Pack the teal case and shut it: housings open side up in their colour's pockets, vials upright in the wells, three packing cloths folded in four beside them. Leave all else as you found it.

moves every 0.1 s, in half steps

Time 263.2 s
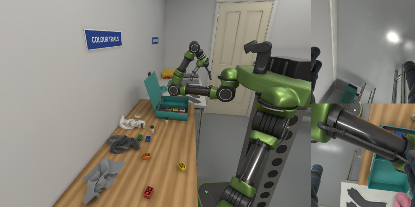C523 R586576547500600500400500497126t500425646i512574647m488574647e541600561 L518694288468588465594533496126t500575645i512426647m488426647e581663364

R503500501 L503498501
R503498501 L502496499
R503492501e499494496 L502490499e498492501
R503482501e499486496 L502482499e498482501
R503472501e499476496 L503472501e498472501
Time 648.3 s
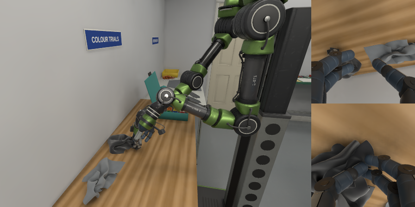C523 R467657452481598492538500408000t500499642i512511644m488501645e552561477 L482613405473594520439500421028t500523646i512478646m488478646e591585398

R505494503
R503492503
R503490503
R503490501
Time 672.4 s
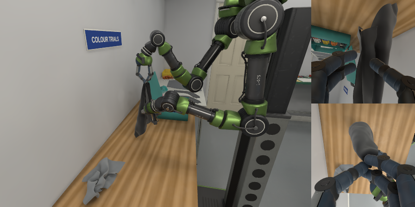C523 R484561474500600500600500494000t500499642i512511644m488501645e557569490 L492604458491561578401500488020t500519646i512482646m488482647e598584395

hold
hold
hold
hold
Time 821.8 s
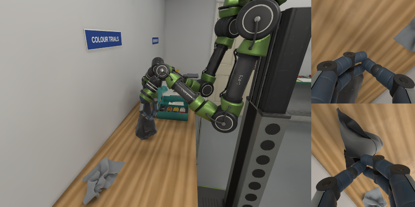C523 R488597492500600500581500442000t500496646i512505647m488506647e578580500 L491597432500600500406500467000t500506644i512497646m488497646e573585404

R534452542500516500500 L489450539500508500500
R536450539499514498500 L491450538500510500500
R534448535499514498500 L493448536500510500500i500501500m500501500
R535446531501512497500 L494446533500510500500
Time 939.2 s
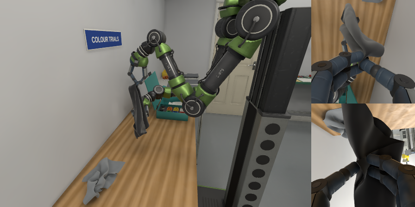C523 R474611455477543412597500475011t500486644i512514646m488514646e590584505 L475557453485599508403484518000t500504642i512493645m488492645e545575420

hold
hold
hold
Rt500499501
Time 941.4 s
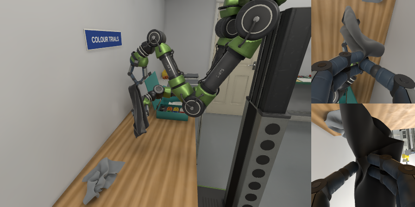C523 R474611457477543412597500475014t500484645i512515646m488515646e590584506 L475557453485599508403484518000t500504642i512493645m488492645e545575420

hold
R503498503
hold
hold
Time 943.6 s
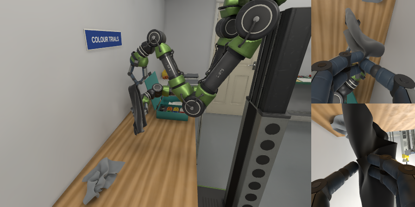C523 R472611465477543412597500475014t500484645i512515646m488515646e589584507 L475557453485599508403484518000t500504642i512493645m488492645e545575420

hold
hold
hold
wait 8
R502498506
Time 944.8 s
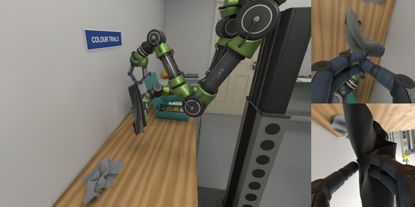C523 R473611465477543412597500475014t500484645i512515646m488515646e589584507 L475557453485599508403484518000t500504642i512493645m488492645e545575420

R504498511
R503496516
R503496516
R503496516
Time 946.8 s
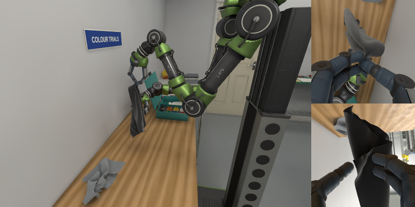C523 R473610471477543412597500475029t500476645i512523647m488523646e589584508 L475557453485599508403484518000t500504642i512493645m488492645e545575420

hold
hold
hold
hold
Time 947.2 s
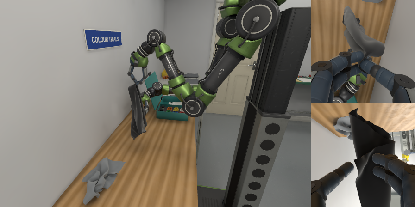C523 R473610471477543412597500475029t500476645i512523647m488523646e589584508 L475557453485599508403484518000t500504642i512493645m488492645e545575420

hold
hold
hold
hold
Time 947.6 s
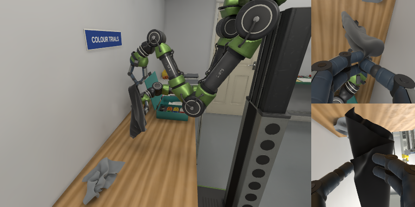C523 R473610471477543412597500475029t500476645i512523647m488523646e589584508 L475557453485599508403484518000t500504642i512493645m488492645e545575420

hold
hold
hold
hold
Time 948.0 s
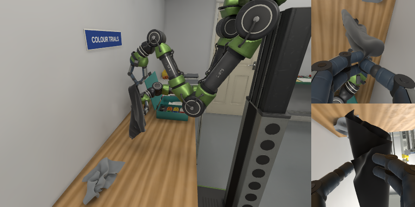C523 R473610471477543412597500475029t500476645i512523647m488523646e589584508 L475557453485599508403484518000t500504642i512493645m488492645e545575420

hold
hold
hold
hold
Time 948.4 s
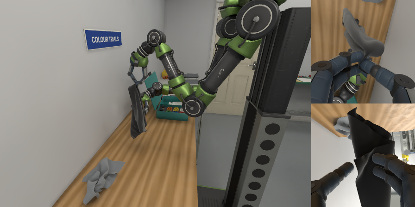C523 R473610471477543412597500475029t500476645i512523647m488523646e589584508 L475557453485599508403484518000t500504642i512493645m488492645e545575420

hold
hold
hold
hold
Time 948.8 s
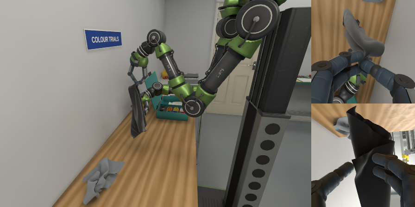C523 R473610471477543412597500475029t500476645i512523647m488523646e589584508 L475557453485599508403484518000t500504642i512493645m488492645e545575420

hold
hold
hold
hold
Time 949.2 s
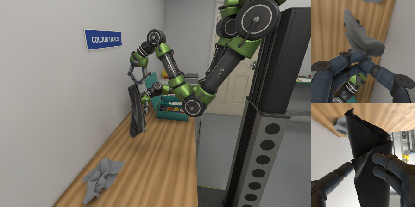C523 R473610471477543412597500475029t500476645i512523647m488523646e589584508 L475557453485599508403484518000t500504642i512493645m488492645e545575420

hold
hold
hold
hold
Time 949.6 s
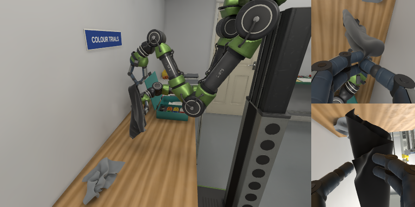C523 R473610471477543412597500475029t500476645i512523647m488523646e589584508 L475557453485599508403484518000t500504642i512493645m488492645e545575420

hold
hold
hold
hold
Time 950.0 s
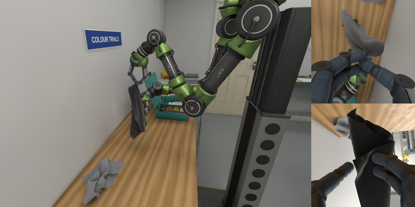C523 R473610471477543412597500475029t500476645i512523647m488523646e589584508 L475557453485599508403484518000t500504642i512493645m488492645e545575420

hold
hold
hold
hold
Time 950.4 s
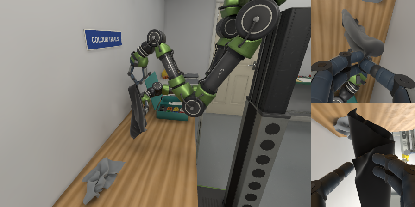C523 R473610471477543412597500475029t500476645i512523647m488523646e589584508 L475557453485599508403484518000t500504642i512493645m488492645e545575420

hold
hold
hold
hold
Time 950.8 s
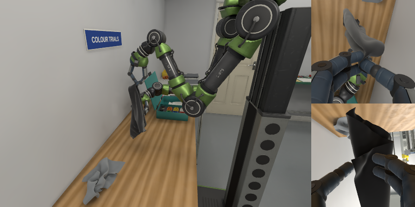C523 R473610471477543412597500475029t500476645i512523647m488523646e589584508 L475557453485599508403484518000t500504642i512493645m488492645e545575420

hold
hold
hold
hold
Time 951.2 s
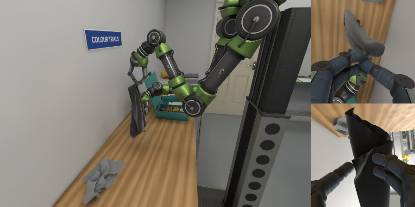C523 R473610471477543412597500475029t500476645i512523647m488523646e589584508 L475557453485599508403484518000t500504642i512493645m488492645e545575420

hold
hold
hold
hold
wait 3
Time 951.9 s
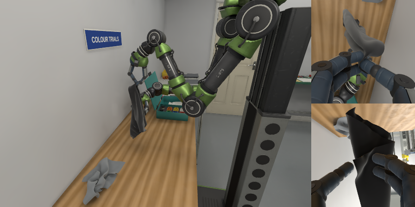C523 R473610471477543412597500475029t500476645i512523647m488523646e589584508 L475557453485599508403484518000t500504642i512493645m488492645e545575420

hold
hold
hold
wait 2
R503498501 L504498499
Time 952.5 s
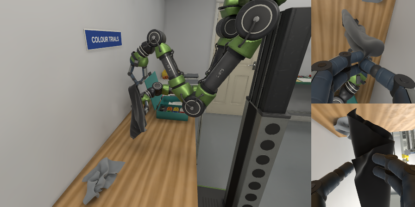C523 R473610471477543412597500475029t500476645i512523647m488523646e589584508 L475557453485599508403484518000t500504642i512493645m488492645e545575420

R506490506499504503500 L507498496
R510482518497508503500 L512500492
R514470531493512504500 L519500488498498501500
R517458541492516507500 L524498484
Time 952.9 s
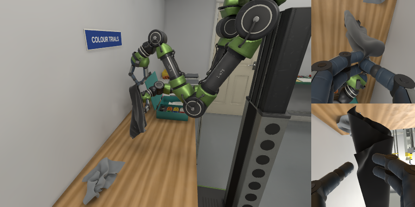C523 R474608473473541413596501471029t500476645i512523647m488523646e592584508 L476557452485599508403484518000t500504642i512493645m488492645e546575419

R519452546492518507500 L528496483
R519448546492520509500 L527498481500498500500
R518446543493518511500 L527498481
R514442538497518516500 L527500479500496500500
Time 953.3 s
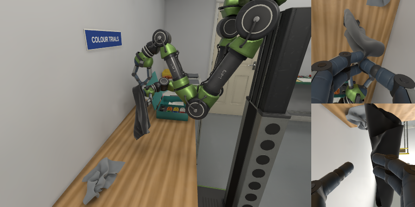C523 R476600482462535415592504461029t500476645i512523647m488523646e599585508 L481557449485599507403484517000t500504642i512493645m488492645e549577418

R510438530500516519500 L527498481
R508436525501516523500 L527498481
R507434521501516523500 L529498480500498500500
R507434521503516524500 L529498480
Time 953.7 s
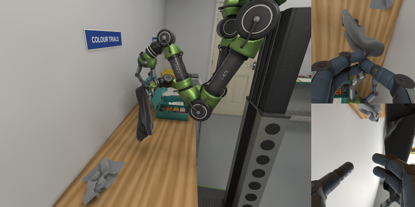C523 R477588487448530420586516451029t500476645i512523647m488523646e605585507 L486557445484598507403483515000t500504642i512493645m488492645e551578416

R505432522503516524500 L529498480498496501500
R504434520503514524500 L527500481
R504434520503514522500 L527498481
R504436520503514522500 L526498481500498500500
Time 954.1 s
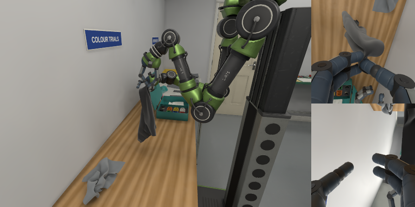C523 R477576491438524425578529445029t500476645i512523647m488523646e609585506 L490557442484598506402483514000t500504642i512493645m488492645e554579415

R505444517502514520500 L524498482
R504456513501510516500 L519500486
R504472507501506510500
hold
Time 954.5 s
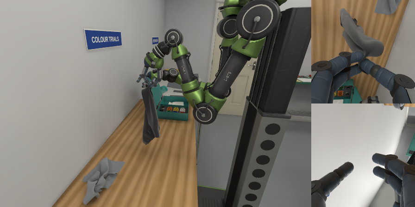C523 R478569493432519429572536441029t500476645i512523647m488523646e611585506 L493557440484598506402483513000t500504642i512493645m488492645e556580414

hold
hold
hold
L504498499
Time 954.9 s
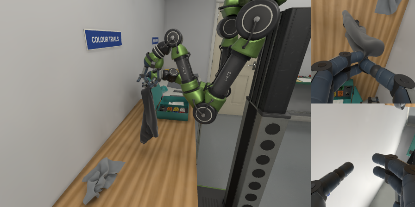C523 R478569494432519429572536441029t500476645i512523647m488523646e611585506 L492557440484598506402483513000t500504642i512493645m488492645e556580414

hold
hold
L504498499
L504498499
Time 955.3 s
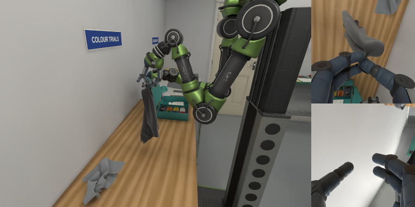C523 R478569493432519429572536441029t500476645i512523647m488523646e611585506 L493557440484598506402483513000t500504642i512493645m488492645e556580414

hold
hold
hold
hold
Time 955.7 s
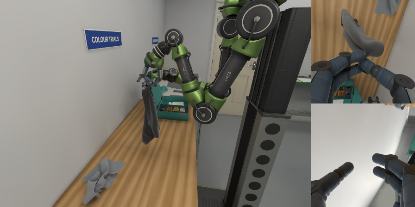C523 R478569493432519429572536441029t500476645i512523647m488523646e611585506 L493557440484598506402483513000t500504642i512493645m488492645e556580414

R501500502500502500500
R495500506498504501500
R491500511497508499500
R489500518497512499500
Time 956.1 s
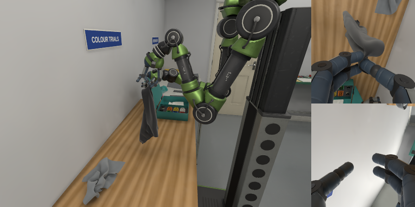C523 R476569495430519431570536438029t500476645i512523647m488523646e611585506 L493557440484598506402483513000t500504642i512493645m488492645e556580414

R485500526499514498500
R483498531498518501500
R479494534498520501500
R479492538497522503500
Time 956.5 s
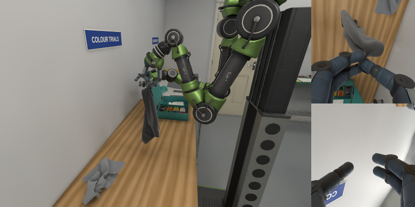C523 R473569500423518438563535431029t500476645i512523647m488523646e610585506 L493557440484598506402483513000t500504642i512493645m488492645e556580414

R478488543498522507500
R479482545499524509500
R479476545500524513500
R480468542499522517500
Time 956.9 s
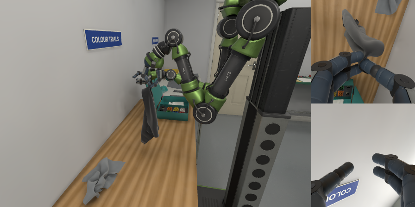C523 R469566508415513449551537423029t500476645i512523647m488523646e608585506 L493557440484598506402483513000t500504642i512493645m488492645e556580414

R482462537500520521500
R486458530503516524500
R490454520506510525500
R495452510507504527500
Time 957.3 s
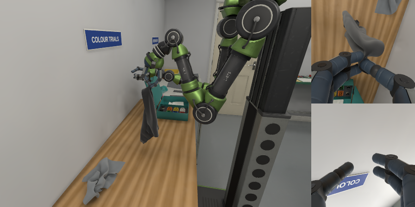C523 R466558513410502457539545420029t500476645i512523647m488523646e606585507 L493557440484598506402483513000t500504642i512493645m488492645e556580414

R498452501509500527500
R500454487510494526500
R502460474514486523500
R504470461515480520500
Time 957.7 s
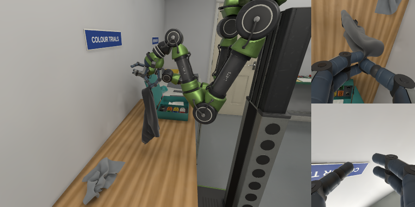C523 R465551511412491454534555424029t500476645i512523647m488523646e604585507 L493557440484598506402483513000t500504642i512493645m488492645e556580414

R507484449517474514500
R508496441518470509500
R508510439517468501500
R508522439517468495500
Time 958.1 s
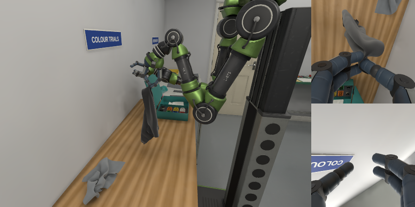C523 R466550501421493439543564437029t500476645i512523647m488523646e601585508 L493557440484598506402483513000t500504642i512493645m488492645e556580414

R508534441517468488500
R510544446517470482500
R510552453515472476500
R509556462514474472500
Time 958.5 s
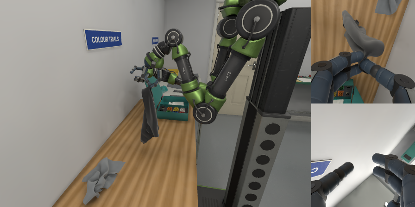C523 R468557493432505427558565450029t500476645i512523647m488523646e599585508 L493557440484598506402483513000t500504642i512493645m488492645e556580414

R509560468511478469500
R507560477511484467500
R507560483511488467500
R507554489509492468500
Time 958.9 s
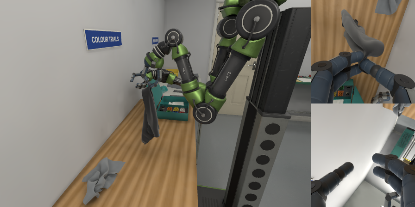C523 R469569488444523421575554462029t500476645i512523647m488523646e597585509 L493557440484598506402483513000t500504642i512493645m488492645e556580414

R506550494507494470500
R506544498506496473500
R504538501505498477500
R504530501504500480500
